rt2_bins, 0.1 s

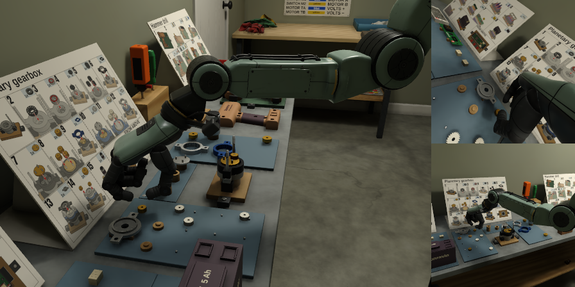R 761 1 27, 6 0 -100, 100 1 6, 9, tips 22 36 128, 24 77 131, 8 52 90, -13 48 80. Camera 754 659 437, -19 -89 -42, -98 21 0

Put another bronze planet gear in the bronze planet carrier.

0 128 128 125 128 128 128 234 128 128 128 128 128 128 128 128 128 128 128 128
